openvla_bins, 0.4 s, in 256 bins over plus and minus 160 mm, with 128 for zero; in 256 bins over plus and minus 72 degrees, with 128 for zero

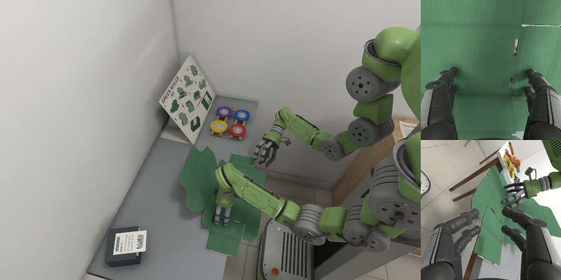R 243 98 1174, -49 85 -20, -53 -47 -71, 40, tips 18 -28 146, 18 28 147, -18 28 147, -18 -28 147. L 63 288 1061, 1 64 77, -27 74 -62, 121, tips 19 70 148, 18 -67 149, -18 -74 147, -18 74 146. Base. Camera 1016, -1 -64 -77

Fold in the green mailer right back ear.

155 164 137 136 93 139 80 128 128 128 128 128 128 128 128 128 128 128 128 129 134 135 128 128 128 255 128 129 128 128 125 127 128 128 128 128 128 128 128 128 128
